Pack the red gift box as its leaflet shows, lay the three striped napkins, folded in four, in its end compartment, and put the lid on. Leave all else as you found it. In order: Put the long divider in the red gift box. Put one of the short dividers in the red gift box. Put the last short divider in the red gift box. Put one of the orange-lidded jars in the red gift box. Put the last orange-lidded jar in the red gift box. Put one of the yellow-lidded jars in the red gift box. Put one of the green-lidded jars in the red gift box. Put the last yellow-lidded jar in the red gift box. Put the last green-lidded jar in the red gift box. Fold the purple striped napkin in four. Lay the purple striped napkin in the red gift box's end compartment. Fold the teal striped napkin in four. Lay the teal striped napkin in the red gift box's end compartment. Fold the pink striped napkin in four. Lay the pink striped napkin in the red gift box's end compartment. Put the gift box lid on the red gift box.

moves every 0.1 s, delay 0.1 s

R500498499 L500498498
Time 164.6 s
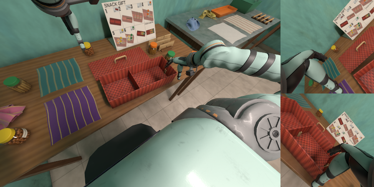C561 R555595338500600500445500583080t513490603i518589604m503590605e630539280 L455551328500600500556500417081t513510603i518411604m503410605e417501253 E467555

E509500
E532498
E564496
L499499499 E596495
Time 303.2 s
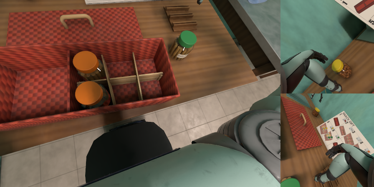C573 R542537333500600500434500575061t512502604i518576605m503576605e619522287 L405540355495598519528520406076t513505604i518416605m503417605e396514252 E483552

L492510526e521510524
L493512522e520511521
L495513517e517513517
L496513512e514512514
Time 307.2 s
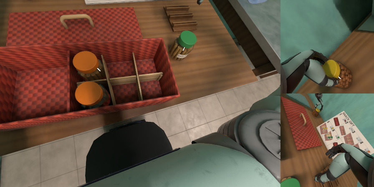C573 R542538333500600500434500575061t512502604i518576605m503576605e619522287 L401558371498600507528507404050t513491605i518428605m503428605e415525271 E483552

Lt501477496i499516499
Lt501479497i499514499m500508499
Lt501481497i499512499
L500497496t501484498i499510499m500506499
L500493496t501486498
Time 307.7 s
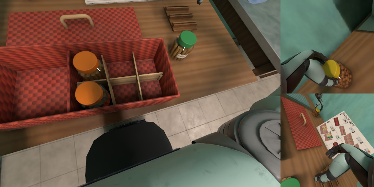C573 R542538333500600500434500575061t512502604i518576605m503576605e619522287 L401558370498600507528507404051t513491605i518428605m503428605e415525271 E483552

L501487495i499509500
L502482493t501486499
L503480490500502500500t501485499
L506480484500504500500t501482498i500511499
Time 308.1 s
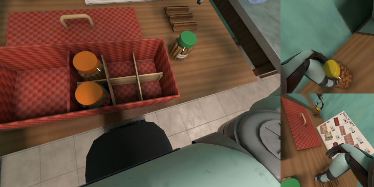C573 R542537333500600500434500575061t512502604i518576605m503576605e619522287 L401553369498600507528507404051t513492604i518428606m503428605e415523270 E483552

L509485477500505500500t501479497i499513499m501507499
L511491472500507500500t501476496i499515499m501509499
L513495470499509500500e475496477
L514497469499509500500t501477496m500508499e478496478
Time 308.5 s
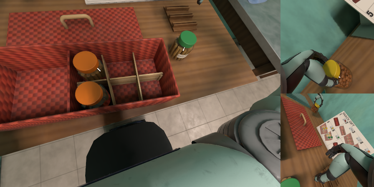C573 R542537333500600500434500575061t512502604i518576605m503576605e620522287 L405548360498600508519508402050t513491605i518428606m503428605e404520262 E483552

L514497470499509499500i499514499e481499479
L513497470499509499500t501479497i499513499e484498481
L513496470499509499500t501480497m501507499e485500480
L514496470499509499500t501481497i500512499e487501482
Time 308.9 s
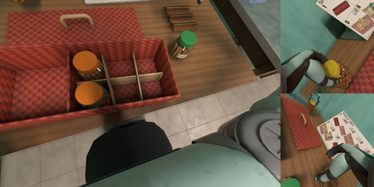C573 R542537333500600500434500575061t512502604i518576605m503576605e620522287 L412547347499600508505508400050t513491605i518428606m503428605e394517251 E483552

L513497471499509500500e489499483
L512497473499509500500t501482498i500511499m501506499
L511497476499508499500m500506499
L509497480499506499500t501483498i499510499
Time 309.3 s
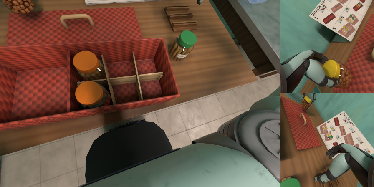C573 R542537333500600500434500575061t512502604i518576605m503576605e620522287 L417546335499600507492507401051t513491605i518428606m504428605e388516242 E483552

L507498484499505500500
L506498487500504500500
L504498491
hold
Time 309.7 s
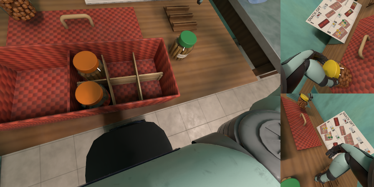C573 R542537333500600500434500575061t512502604i518576605m503576605e619522287 L420546329500600507485507401051t513492605i518428605m503428605e386516237 E483552

hold
hold
hold
hold
L501497500
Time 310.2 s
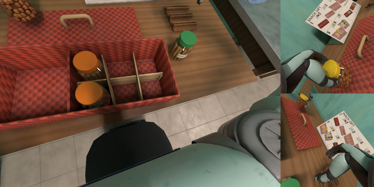C573 R542537333500600500434500575061t512502604i518576605m503576605e619522287 L421546329500600507485507401051t513492605i518428605m503428605e385516236 E483552

L501498501
L500498500
L500498499
hold
hold
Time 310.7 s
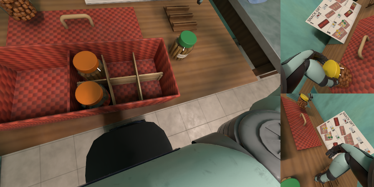C573 R542537333500600500434500575061t512502604i518576605m503576605e620522287 L421546329500600507485507401051t513492605i518428605m503428605e386516237 E483552

R501493498e499498502 L501493498e501499502
R501486497501500501500e499491500 L501485497e502495502
R501480496e499483497 L501479496501500500500e504488500
R501477497501500500500e497478498 L500476497e505483500
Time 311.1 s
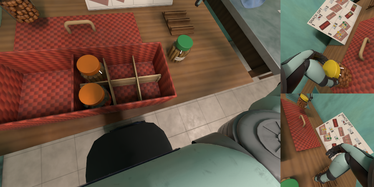C572 R541538335499600500433499575061t512502604i518576605m503576605e619525289 L420547331500600507485507401051t513492605i518428605m503428605e385520238 E483552

R500473498e496477499 L500472498e507482502
R500473499e495478500 L500473499e507483502
R500477499e496479499 L500476499e507482501
R500480499e497480498 L500479499e507482500
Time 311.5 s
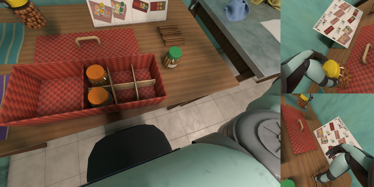C569 R539539342499600501433499574061t512502604i518576605m503576605e616527295 L417548337500600508486508401051t513492605i518428605m503428605e386524244 E483552

R500478499e497478498 L501478499501500500500e507481500
R500479499e497479497 L501479499e507482500
R500479499e497479498 L500479499e508482501
R500478499e497478497 L500479499e508481501
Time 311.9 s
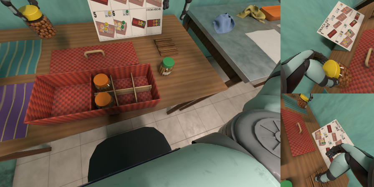C565 R536544350499600501433499574061t512502604i518576605m503576605e613530301 L415552344501600508486508401051t513492605i518428605m503428605e386529250 E483552

R500478499e496478497 L500478499e508481501
R500478500e496479498 L500478499e509482502
R500478500e496479498 L499479499e509483502
R500480499e496479498 L499479500500500500500e509483502
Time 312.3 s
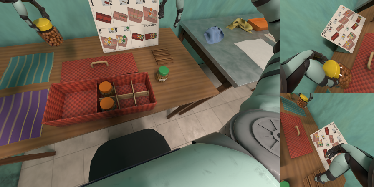C562 R533548357499600501432499574061t512502604i518576605m503576605e610533306 L412556351500600508487508401051t513492605i518428605m503428605e387533255 E483552

R500480500e496479498 L500479500e510483503
R500482500e496480498 L501483499e509485503
R500487500500500500500e496483499 L500488499499500500500e508489503
R500494500e497491500 L500493500e507497505
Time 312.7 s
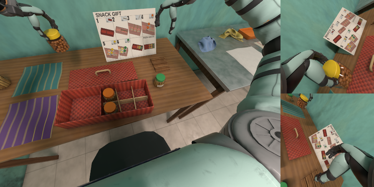C559 R531552363499600501432499574061t512502604i518576605m503576605e607535310 L410560357501600508487508401051t513492605i518428605m503428605e388537261 E483552

R499498500499500500500 L500498500
hold
hold
hold
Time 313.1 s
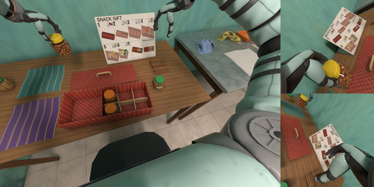C559 R530554365500600499432500574061t512502604i518576605m503576605e606535311 L410563358501600507487507401051t513492605i518428605m503428605e389539263 E483552

hold
L505497494500502500500
L510499491500504500500
L514501488500505500500
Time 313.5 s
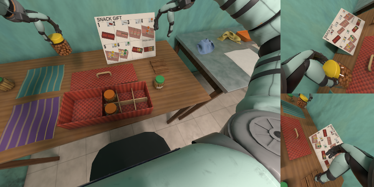C559 R531554365500600500432500574061t512502604i518576605m503576605e606535311 L411563357501600507485507401051t513492605i518428605m503428605e389539262 E483552

L518502486500507500500t500483498m501506499
L522502483500509500500
L526502480500510500500
L529503478500511499500
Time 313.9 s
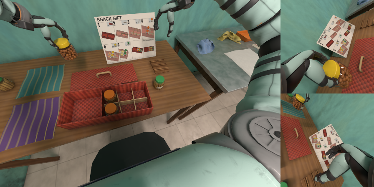C559 R531554365500600499432500574061t512502604i518576605m503576605e606535311 L420565351501600507473507404051t512492605i518428605m503428605e387540259 E483552

L530505477500512499500
L530505476500513499500
L531505476499513499500
L531504477499512500500
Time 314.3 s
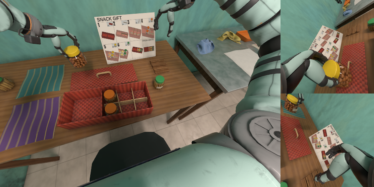C559 R531554365500600500432500574061t512502604i518576605m503576605e606535311 L433568341503600507456507410051t512492605i518428605m503428605e384542256 E483552

L531504477500512500500
L531505476500512499500
L531505476499512499500
L531505477499513499500
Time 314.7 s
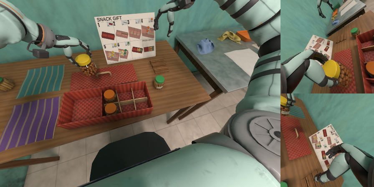C559 R530554365500600500432500574061t512502604i518576605m503576605e606535311 L447571331504600506441507420051t512492605i518428605m503428605e384544256 E483552

L531505477500513500500
L531505476500512500500
L531505476499512499500
L530505477499512499500
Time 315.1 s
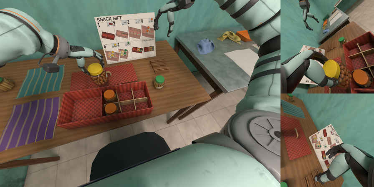C559 R530554365500600500432500574061t512502604i518576605m503576605e606535311 L461574321505600505426507433051t512492605i518428605m503428605e385546258 E483552

L530505477500512499500
L530504477500512500500
L530505477500512500500
L530507477500512499500
